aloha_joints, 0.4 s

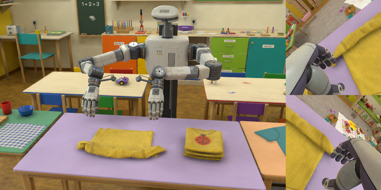R joints 68 60 -64 94 56 -61 36, 652 -347 132, 10 0 -99, 99 0 10, 50, tips 15 15 125, 21 79 125, 4 79 125, -12 79 121, -27 82 109. L joints 85 12 -87 83 44 -78 75, 652 -38 134, 10 0 -99, -99 0 -10, 50, tips 15 -15 124, 21 -79 126, 4 -80 126, -12 -80 122, -28 -82 109. Torso joints 579. Camera 1933 89 752, -92 -13 -37, -13 99 -1
[1.487, 0.203, -1.520, 1.445, 0.771, -1.362, 1.311, 0.52, 0.015, -0.015, 0.124, 0.021, -0.079, 0.126, 0.004, -0.080, 0.126, -0.012, -0.080, 0.122, -0.028, -0.082, 0.109, 1.188, 1.043, -1.118, 1.645, 0.970, -1.071, 0.629, 0.52, 0.015, 0.015, 0.125, 0.021, 0.079, 0.125, 0.004, 0.079, 0.125, -0.012, 0.079, 0.121, -0.027, 0.082, 0.109, 0.579]

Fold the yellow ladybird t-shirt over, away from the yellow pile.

[1.415, 0.177, -1.544, 1.511, 0.737, -1.409, 1.397, 0.52, 0.015, -0.014, 0.124, 0.021, -0.079, 0.126, 0.004, -0.079, 0.125, -0.012, -0.080, 0.122, -0.028, -0.082, 0.109, 1.096, 1.090, -1.138, 1.782, 0.915, -1.072, 0.740, 0.52, 0.015, 0.015, 0.125, 0.021, 0.079, 0.125, 0.004, 0.079, 0.125, -0.012, 0.079, 0.121, -0.027, 0.082, 0.109, 0.579]
